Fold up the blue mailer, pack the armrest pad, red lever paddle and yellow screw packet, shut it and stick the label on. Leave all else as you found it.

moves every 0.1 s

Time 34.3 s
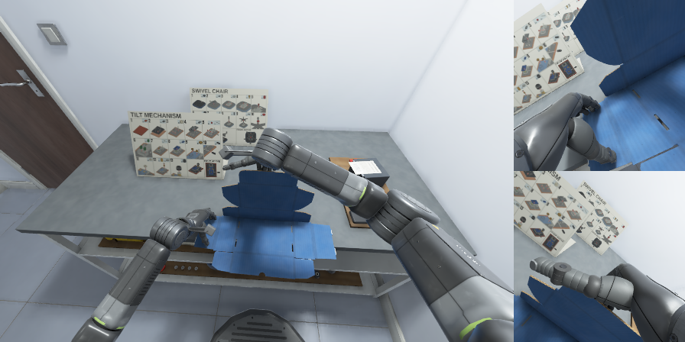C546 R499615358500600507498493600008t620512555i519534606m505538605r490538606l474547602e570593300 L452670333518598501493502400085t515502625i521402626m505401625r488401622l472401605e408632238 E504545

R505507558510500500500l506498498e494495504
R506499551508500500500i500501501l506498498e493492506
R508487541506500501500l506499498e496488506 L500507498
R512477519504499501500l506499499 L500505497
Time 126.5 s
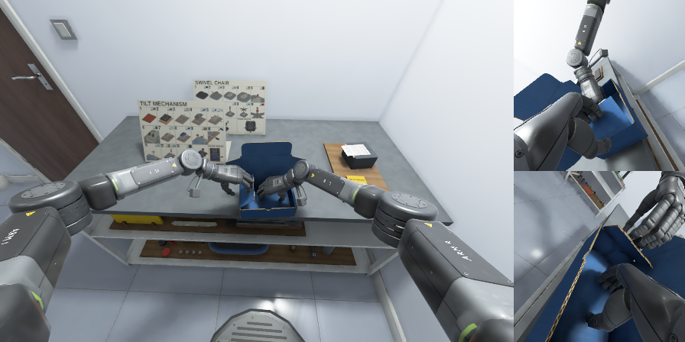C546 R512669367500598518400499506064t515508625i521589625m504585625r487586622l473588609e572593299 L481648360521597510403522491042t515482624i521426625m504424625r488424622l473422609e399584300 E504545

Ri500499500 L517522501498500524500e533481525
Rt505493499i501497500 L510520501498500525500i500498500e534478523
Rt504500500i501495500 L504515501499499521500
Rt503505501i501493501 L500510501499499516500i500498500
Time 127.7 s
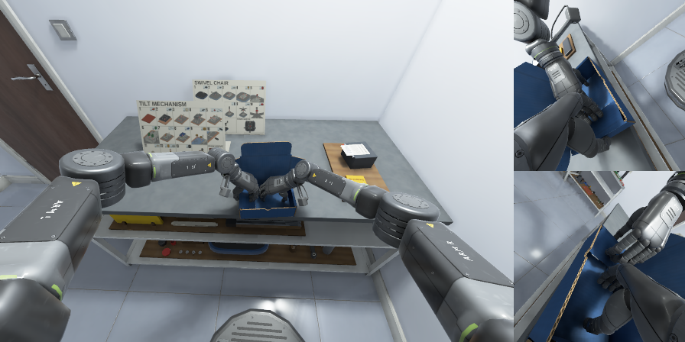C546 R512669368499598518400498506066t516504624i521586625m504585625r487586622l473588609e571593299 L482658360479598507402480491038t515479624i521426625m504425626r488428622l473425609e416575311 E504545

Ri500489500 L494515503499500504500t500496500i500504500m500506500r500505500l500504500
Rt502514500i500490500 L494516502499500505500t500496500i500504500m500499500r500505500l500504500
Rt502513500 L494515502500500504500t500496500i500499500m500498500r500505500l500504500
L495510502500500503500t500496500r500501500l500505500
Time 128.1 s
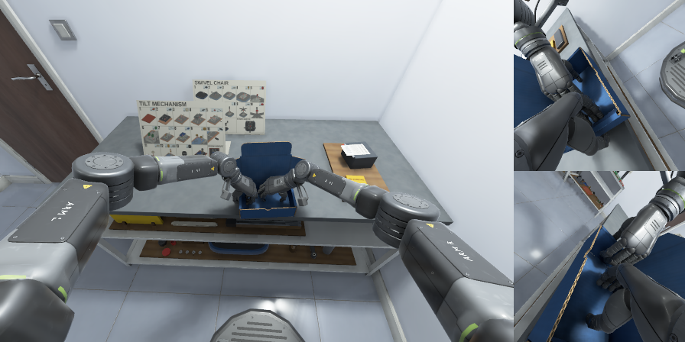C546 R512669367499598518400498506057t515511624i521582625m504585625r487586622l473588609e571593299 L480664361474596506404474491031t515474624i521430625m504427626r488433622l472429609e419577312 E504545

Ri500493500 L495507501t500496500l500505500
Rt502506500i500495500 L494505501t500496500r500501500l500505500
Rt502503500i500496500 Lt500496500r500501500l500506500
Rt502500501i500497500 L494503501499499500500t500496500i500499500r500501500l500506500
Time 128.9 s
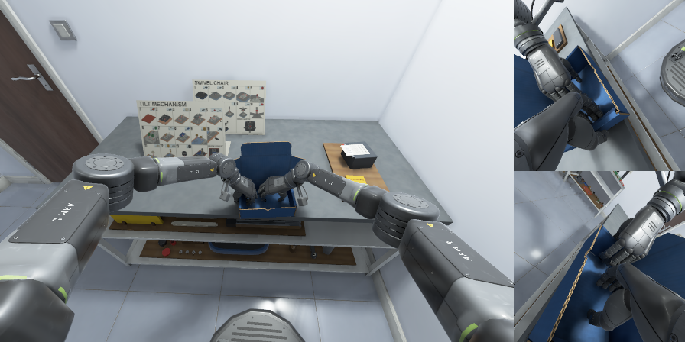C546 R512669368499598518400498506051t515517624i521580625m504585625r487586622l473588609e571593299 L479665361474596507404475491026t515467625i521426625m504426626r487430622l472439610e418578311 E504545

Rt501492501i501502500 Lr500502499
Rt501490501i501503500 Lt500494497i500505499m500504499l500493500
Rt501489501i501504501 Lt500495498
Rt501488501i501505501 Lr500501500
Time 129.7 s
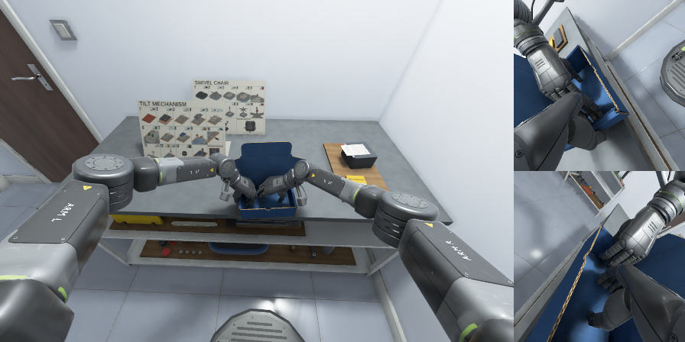C546 R511669367499598518400498506056t515514624i521585626m504585625r487586622l473588609e571593299 L479665361474596507404475491023t515465624i521426625m504426625r487429621l472431609e419578311 E504545

Rt502485500i501504500 L497503501499500502500t501490497i499508499m500506499
Rt502484499 Lt501489497
Rt502483499 L497503501499499503500t501487496i500509499m500507499
Rt502483499i500501499 L497504501
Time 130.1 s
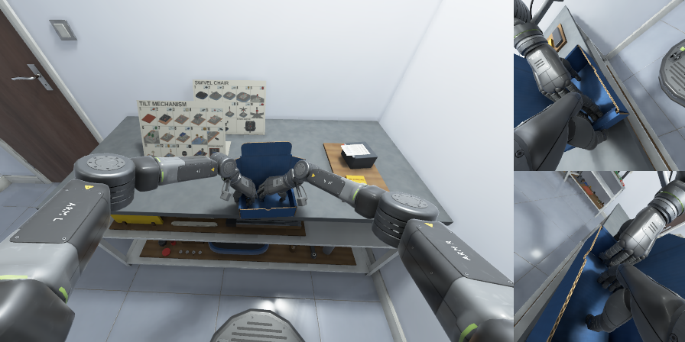C546 R511669367499598518400498506064t514508624i522588626m504585625r487586622l473588609e571593299 L479665361473596506404473491023t515465624i521427625m504426625r487430621l472431609e419578312 E504545

L497504501500499504500t501485494i500510498r500503500
Ri500499500 L496505501500500503500t502483494
Rt503493499i500497500
Rt503497500 L495503500499499495500t502481493i499510498m500507499
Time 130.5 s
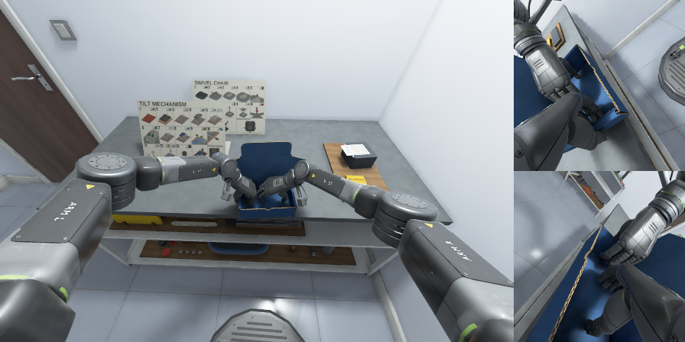C546 R511669367499598518400498506072t515500623i521589625m504585625r487586622l473588609e571593299 L479665361473596507404473492023t516465624i521428625m504427625r487430621l472431609e420577312 E504545

Rt503500500i500495501 L494501500500499487500t502480492i499511497m500507498r500503499
Rt503503501i500494501 L494499500501500481500
Rt503505500i500493501 L494497500502500479500t503480492i500513497m500508498r501505499
Rt503507500i500492500 L496496501502499478500
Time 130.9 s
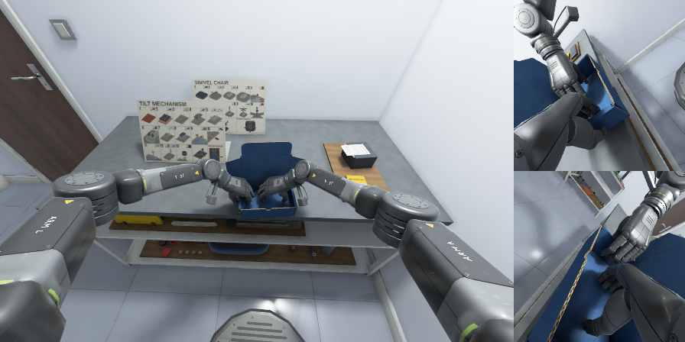C546 R512669367499598517400498506071t515501624i522590625m504585625r487586622l473588609e572593299 L478665360499600509400500491015t515460622i521430625m504429625r488430622l472431609e410584306 E504545

Rt503508500i499491500 L497494501502499478500t503482492i500513497m500507498l500501500
Rt502509500i499490500 L498493501502499478500t503481492i500512497m500507498r500506499
Rt502510500i499490501 L498493501502499478500t503479491i500512497l500502500
Rt502511500i500490501 L498492501502500480500t503477490r500506498
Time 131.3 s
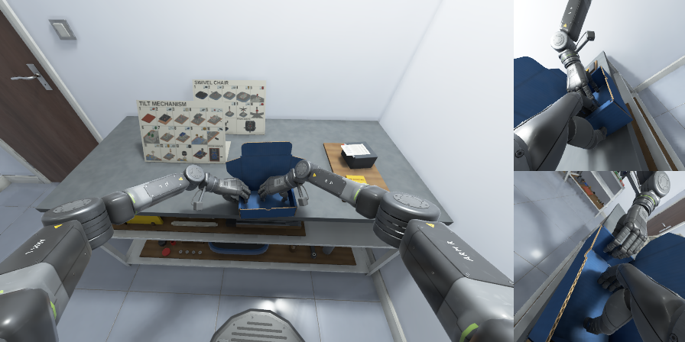C546 R512669367499598517400498506066t516504624i520586625m504585625r487586622l473588609e572593299 L478664360530595511405531491012t515461623i521434624m504433624r488432622l472431610e403595297 E504545

Rt501511500 L498493501502500482500t504475488i499511497m501505498r500506498
Rt501510500 L499493501502499488500t504473488m501505499l500504499
Rt501509500 Lt504472487i499510497l500504499
Lt504471486m500504499r500505499
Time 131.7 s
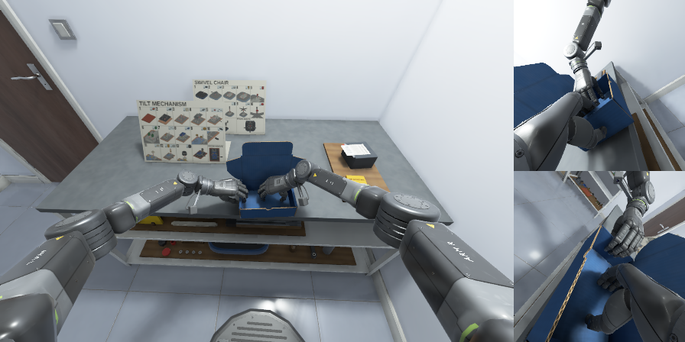C546 R512669367497598518400496506060t516509624i520583625m504585625r487586622l473588609e572593298 L478664360542590512410543492008t515460623i520437624m505435624r487434621l472428609e404601293 E504545

Rt501508501 Lt505470485i500510497m500504499r501505499
Ri501495500 Lt505469484i500510497m500504499r501505499
Lr501506498
Rt501504500i501496500
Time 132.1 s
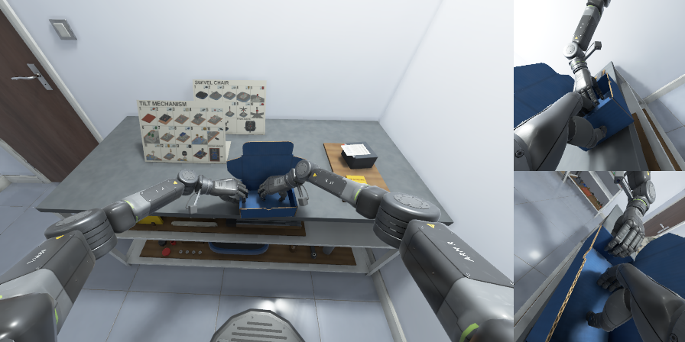C546 R512669367498598518400497506055t515514624i520583625m504585625r487586622l473588609e572593298 L478663361541590512410542492006t516459623i521439624m504437624r488435621l473428609e404601293 E504545

Rt501502500
Rt501500501i501497501 L501496501501499502500
Rt501499501i502497501 L502497501500499507500
Rt501498501i502498501 L504499500499498514500
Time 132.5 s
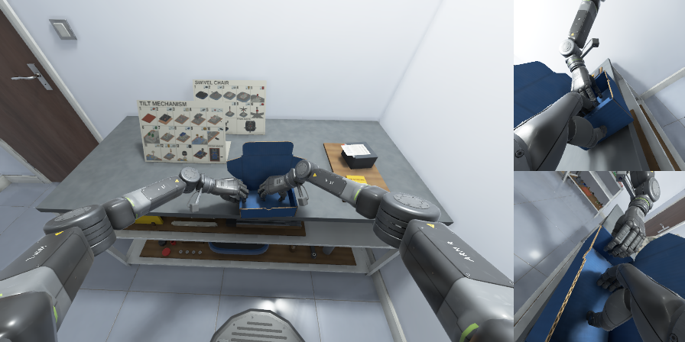C546 R512669368498598518400497506054t515514625i521582626m504585625r487586622l473588609e572593299 L478664361534593511407535492006t516459623i521439624m504437624r488435621l473430609e404599295 E504545

Rt501497500 L505501500498498520500t504469484i499510497m500504499l500505500
Rt501496500i502499500 L506502500498499524500
Rt501495500i501500500 L507504500498500526500t504469484i500510496r500504499l500503500
Rt501495500 L506505500498500525500i500511496m500504499l500503500
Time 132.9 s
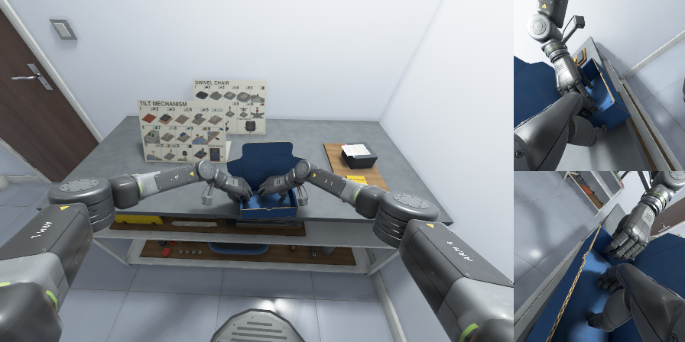C546 R512669368499598518400498506055t515513624i521581626m504585625r487586622l473588609e572593299 L479664361501600509400502492004t516457623i521439624m504438624r488437620l473434609e407587304 E504545

Rt501494501i502502500 L505507500498499524500t504469483m500504499
Ri502503500 L502508500498499520500
Rt502495501i502504500 L500508500498499515500l500501500
Rt504495500i501504500 L498509499499500509500l500501500
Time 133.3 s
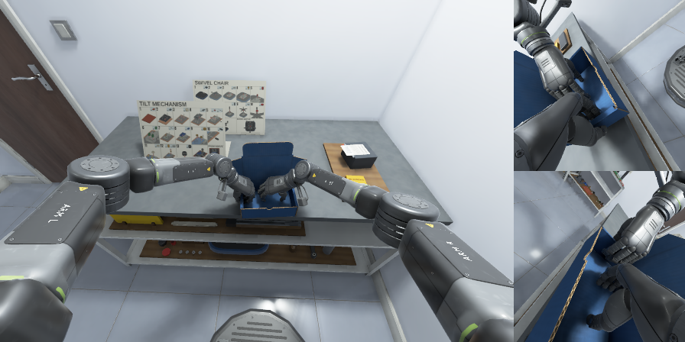C546 R512669368499598518400498506059t512509625i522582625m504585625r487586622l473588609e571593299 L479664362478597507403478491004t516458624i521440623m504438624r488438620l473436609e417578311 E504545

Ri501504500
Rt505497500i500504500 L497508499
Rt506498500
Rt506499500i500503500
R504506496499499499500t507500500 L497507499
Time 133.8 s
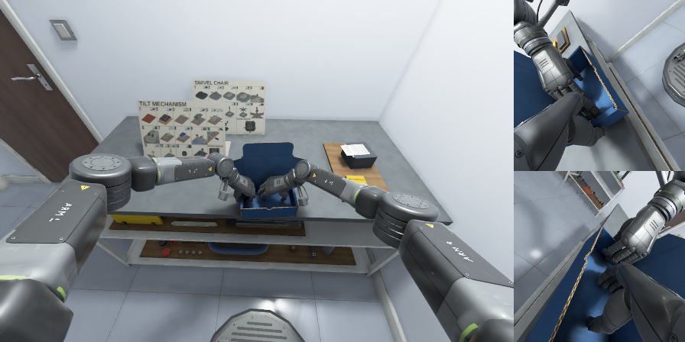C546 R512669368499598518400498506064t513506624i521585625m504585625r487586622l473588609e572593299 L479664362477597508403477491004t516458624i521440623m504438624r488438620l473437609e418577311 E504545

R506500495499498499500t506501501 L497506499
R508487494499497499500t506501501 L498503499
R509472493500496499500 L498501498t503468482l500501500
R506461493501498501500t498502500i499498501 L498501498
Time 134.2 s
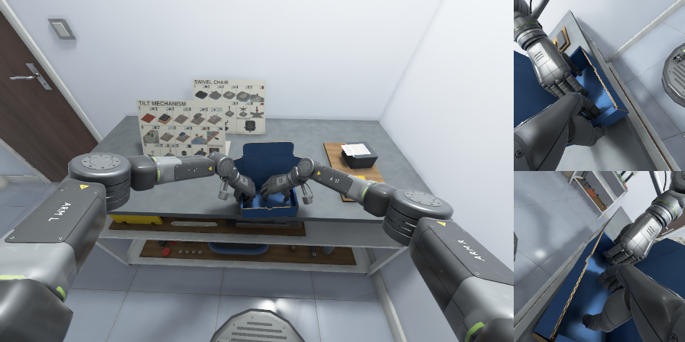C546 R515664365500599517400500502064t519507625i522587625m504585625r487586622l473588609e577589297 L480664361476597507403477491004t516458624i521439623m504438624r488438620l473437609e417577310 E504545

R504459490500500503500t496502500
R501464487500505510500i499498500 L498500499
R498472485499510518500 L498500501499501501500
R497480483499514524500 L499500503500502501500
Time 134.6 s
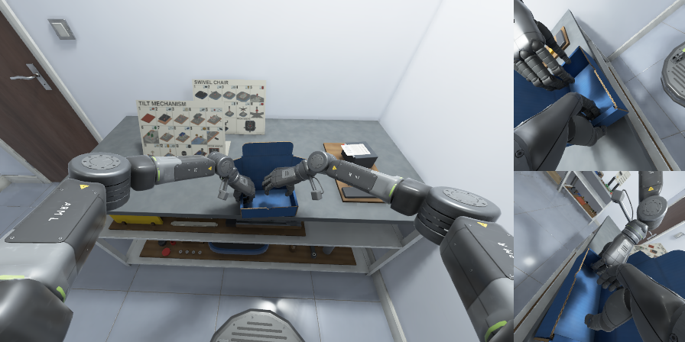C546 R515649360487598518401486508061t516509625i521585625m504585625r487586622l473588609e590585293 L479664361476597507403476492004t516458624i521439623m504438624r488438620l473438609e418577310 E504545

R497483481500516528500 L499500504500502501500
R496486480500517529500 L499500505500502501500
R495487481500518529500 L499500505500502500500
R490492484500520521500 L500501503500502500500
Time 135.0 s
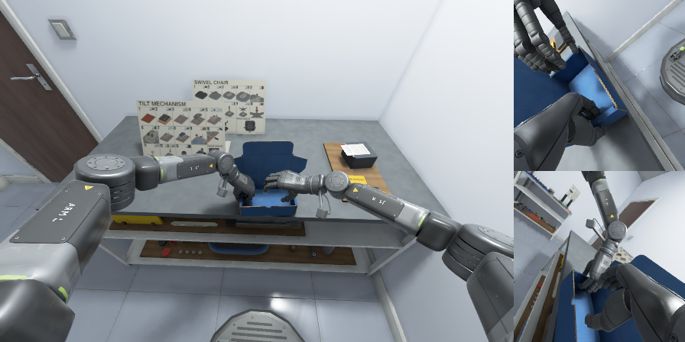C546 R512643353458588523416453528061t516509625i521585625m504585625r487586622l473588609e602597278 L479664363476597508403476495004t516458624i521439623m504438624r488438620l473438609e419578310 E504545

R482497486500523513500
R478498489500521507500 L499502501
R483499493499517503500e498465527
R487501497499515500500 L499502500500500501500
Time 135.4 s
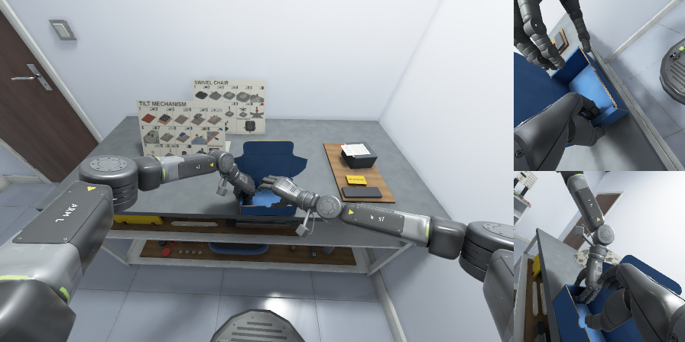C546 R504641349453579539440439552061t515509625i521585625m504585625r487586622l473588609e604590281 L479664364477597508403477496004t516458624i521439623m504438624r488438620l473438609e420579311 E504545

R488505496499513499500
R484503495499516499500e482499516 L499503499
R477503493498522498500
R471504492498527497500 L499504499
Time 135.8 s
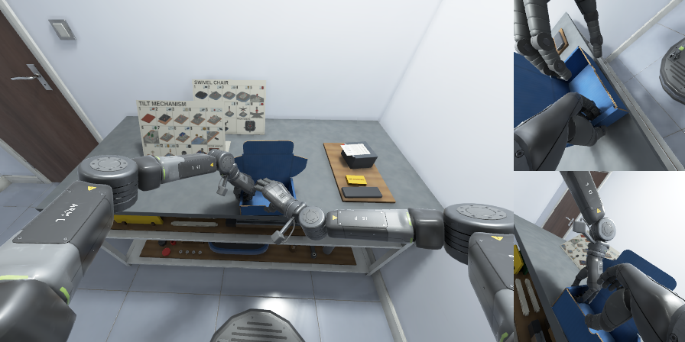C546 R497643348465581547454441567061t515509625i521585625m504585625r487586622l473588609e596588289 L479664364476597508403476496004t516458624i521439623m504438624r488438620l473438609e420579311 E504545

R469505492498529497500
R472504492498526498500e448527511 L499505499t502467482
R480502494499520499500e457520507
R488501497499512499500
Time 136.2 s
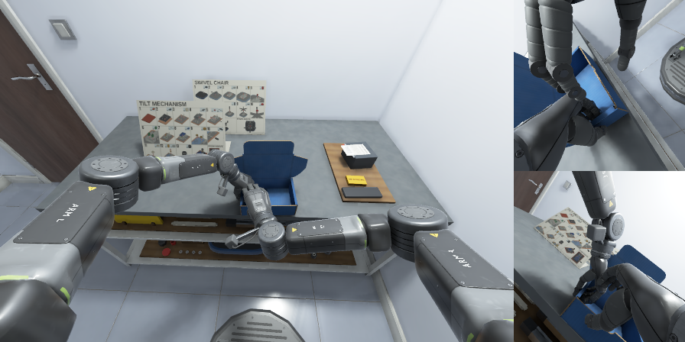C546 R488645345486583553479445581061t515509625i521585625m504585625r487586622l473588609e577598294 L479664365477597508403477496004t516458624i521439623m504438624r488438620l473438609e421579311 E504545

R495500499500506499500
R499499500500502500500 L500505500
hold
hold
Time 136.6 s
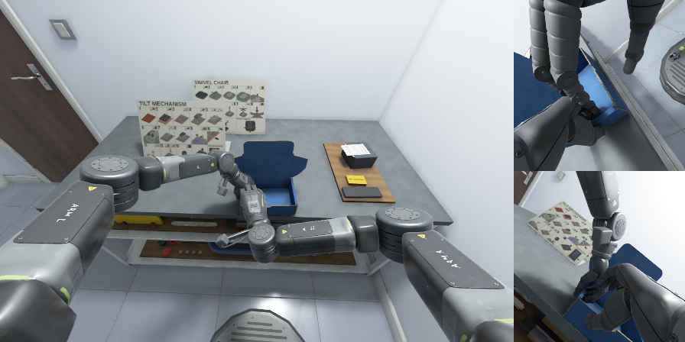C546 R486645345489584554483445582061t515509625i521585625m504585625r487586622l473588609e573600295 L479664365476597508403477496004t516458624i521439623m504438624r488438620l473438609e421579311 E504545

hold
hold
R502499500
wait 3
Ri500488500m500489500r500488500l498495501
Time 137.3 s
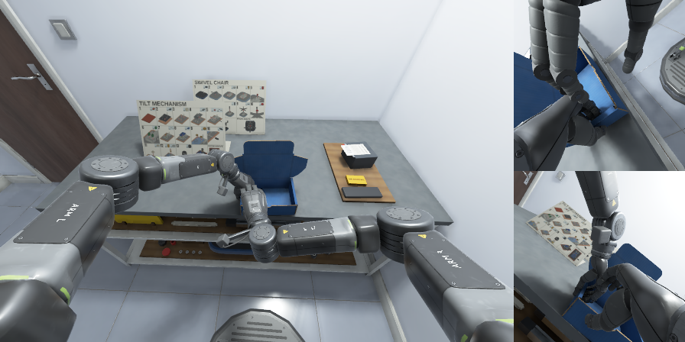C546 R487645345489584554483445582061t515509625i521585625m504585625r487586622l473588609e573599294 L479664365476597508403477496004t516458624i521439623m504438624r488438620l473438609e421579311 E504545

Ri502493502m499493503r498491502l498486502
Ri502493502m499493503r498490501l498486502
Ri501493501m499492501r499490500l499486501
Ri500493501m500489499r500489499l500486500 Lt502467481i500510498m500503500r500501500
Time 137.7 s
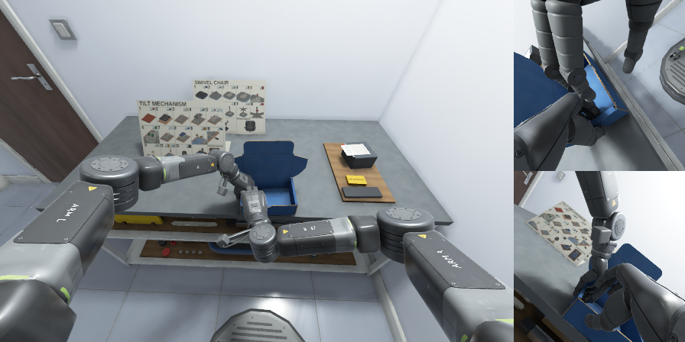C546 R487645345489584554483445582051t515509625i522575627m503575628r485573623l470573611e573599294 L479664365476597508403477496004t516458624i521439623m504438624r488438620l473438609e421579311 E504545

Ri500493500m500488498r501489499l501486499
Ri500492500m501489498r501490499l502489498
Ri499490499m501489498r502490498
Ri499491499m501489498r502490498l502496498
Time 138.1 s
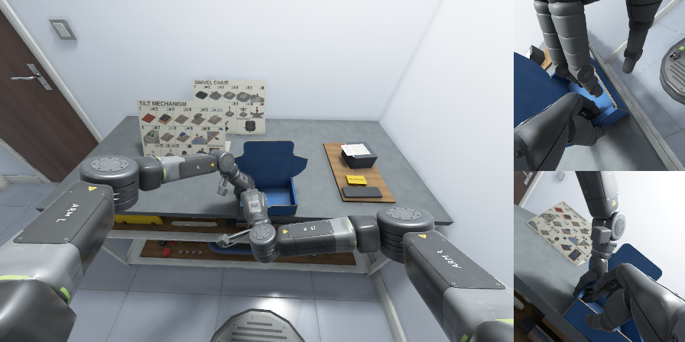C546 R487645345489584554483445582038t515509625i522565627m504560626r487559622l472558610e573599294 L479664365476597508403477496004t516458624i522439624m504438624r488438620l473438609e421579311 E504545

Ri499490498m500492498l502497498
Rl501498499
hold
R500500501
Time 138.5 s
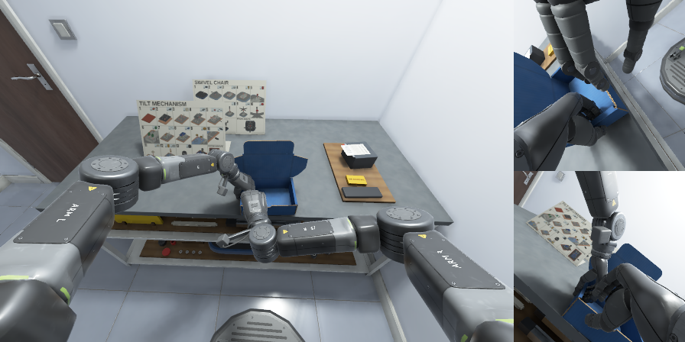C546 R487645345489584554483445582030t515509625i521555625m504552624r488553620l474555608e573599294 L479664365476597508403477496004t516457624i522439624m504438624r488438620l473438609e421579311 E504545

R495503504500499500500i500499500
R490508509
R486511512500499500500
R485512513500498500500
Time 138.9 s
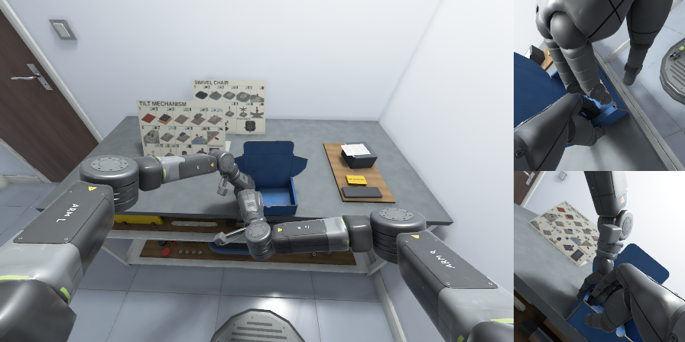C546 R483648348488584553482445582029t515509625i521554625m504552624r488553620l473555608e569601295 L479664365476597508403477496004t516457624i522439624m504438624r488438620l473438609e421579311 E504545

R489511510
R496509506
R499511503e495502499
R500513501e496503498
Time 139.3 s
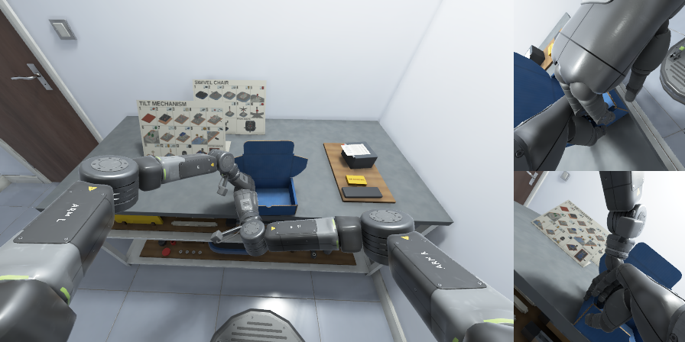C546 R480652351488584553481445582029t515509625i521554625m504552624r488553620l473555608e565602295 L479664365476597508403477496004t516457624i522439624m504438624r488438620l473438609e421579311 E504545

R501511500e497504498
R501513499m501500501e498505497
R501514500
R501515499m501497502 Lt501467481i499512495m500504498
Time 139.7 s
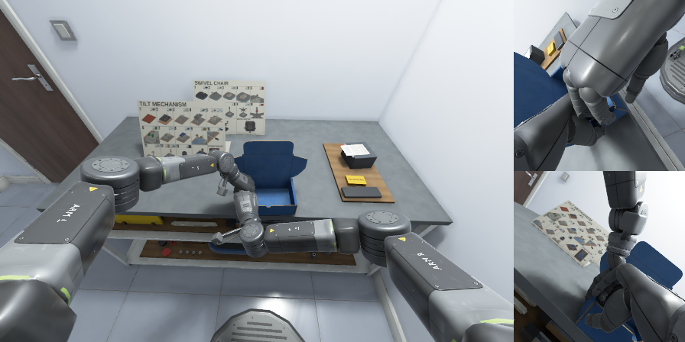C546 R479654352488583555481444580030t515509625i521554625m504554622r488553620l473555608e564603295 L479665365476597508403476496004t516457623i522438624m504437625r488437621l473438609e421579312 E504545

R501517499m501494501
R501519499m500492500
R502521499
R502522499m499492500
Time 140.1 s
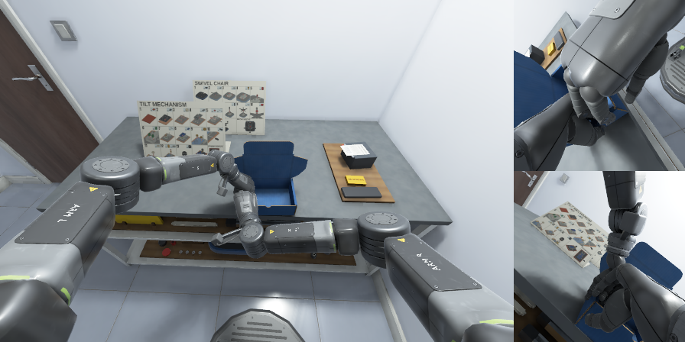C546 R479654352487582556481442580030t515509625i521554625m504554622r488553620l473555608e564604295 L479665366476597508403476496004t515457623i521438624m504437624r488437621l473438609e421579312 E504545

R500501502500500500500 L500501502500500500500
hold
hold
hold
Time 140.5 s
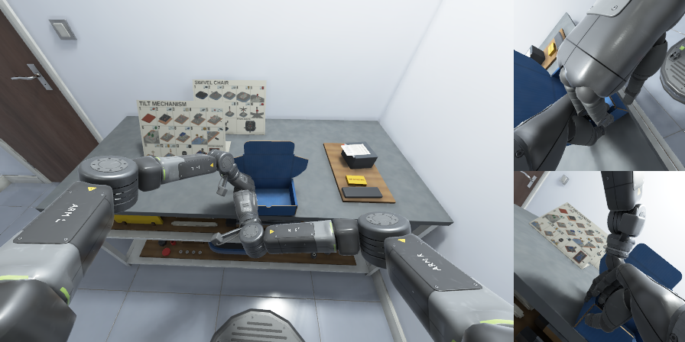C546 R479653352488581557481442579027t515509625i521554625m504548623r488553620l473555608e565604294 L479665365477597508403477496004t515456623i521438624m504436624r488437621l473438609e421579311 E504545

hold
R502499496497500500500t499512500i500506500m500507501r499509501l499507501 Lt502473485i499511497
R505494494496500500500t500514499i500515500m501524502r500513501l498516501 Lt500488495i500505499m500502500r500501500
R514484494496500500500i500515500m501523501r499517501l499516501e517489503 Lt500501500i500499500m500499500r500499500
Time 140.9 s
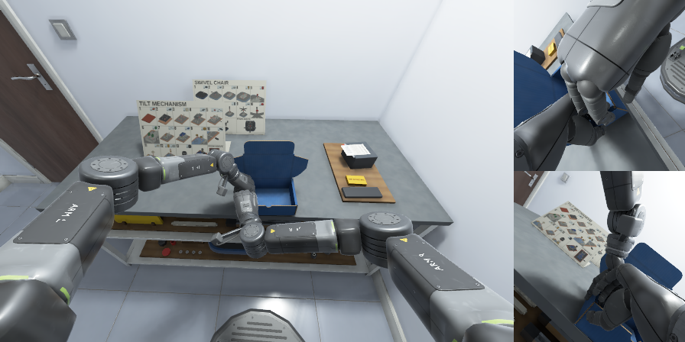C546 R480653350488583554481444581025t515518625i521560625m504556624r488560621l473562609e566603294 L479665365477597508403477496005t516457623i521437624m504436624r488437621l473438609e421579311 E504545

R524477493497499500500t500505500i500511500m501516501r500510501l500512500e528483503 Lt500501500l500499500
R533477496499495500500t500501500m500504500r500507500e540479500 Lt500501500i500498500m500498500r500498500l500497500
R538482500500490500500e549476495 Lt500501500i500498500m500497500r500497500l500496500
R538488503501480501500e556471489 Lt500504500i500495500m500495500r500495500l500495500
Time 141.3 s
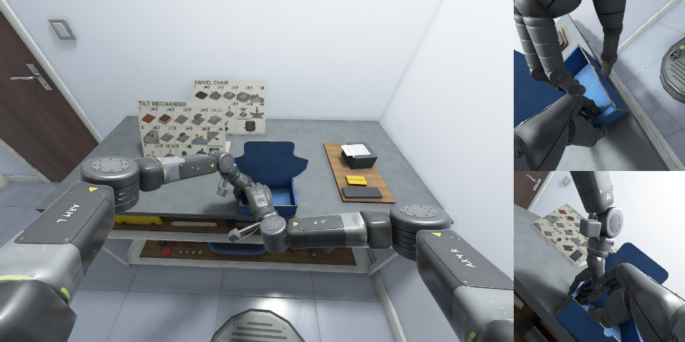C546 R492645349484584551475446581033t515523624i521571625m504572625r488571621l473574609e582595293 L479665365476597508403476496010t516459624i521435624m504434624r488434621l473435609e421579311 E504545

R537492506502471502500 Lt499518500i500488501m500491501r500491500l500492500
R534494507502468502500e549474480 Li500488501m500493501r500494501l499493500
R531496507501469501500e537488477 Li500494501m500497501r500497501
R528498507500471500500e525507474 Lt500505500i500500501m500501500r500501501
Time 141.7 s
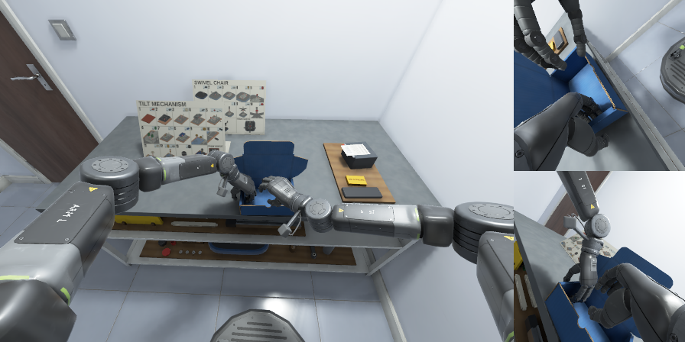C546 R505642352462582542445443561033t515523624i521571625m504571625r488572621l473574609e602585285 L479665365476597508403476496036t515476624i521423625m504426625r488427622l473427609e420579311 E504545

R528500508500472498500e514525473 Li500503500m500503500r500502500l500499500
R529502509499474494500e502526482 Li500504500
R527503512497476487500e493503505 Li500504500
R526506515496477479500
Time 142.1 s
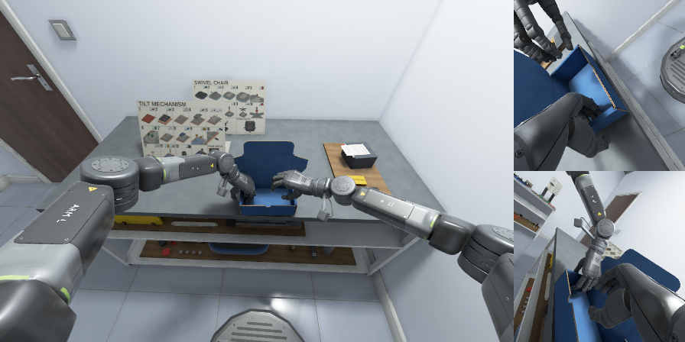C546 R517643356457587524421451537033t515523624i521571625m504571625r488572621l473574609e604591279 L478665365476597508403476496034t515477624i521427625m504429625r488429622l473427609e420579311 E504545

R524507518496478473500
R523508518496480472500
R522510516496482474500
R519515512497485478500
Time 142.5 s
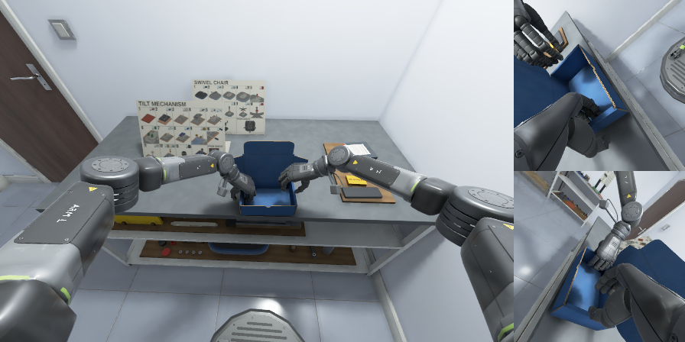C546 R529648363488599510402487511033t515523624i521571625m504571625r488572621l473574609e594580293 L479665364476597508403476496033t515477624i521429626m504429625r488429622l473427609e420579310 E504545

R512522507499490485500 L500498499500500498500
R505528503499495493500 L500498499500500495500
R501530500 L501498499500499490500
R499527499500500499500 L501498498500499485500
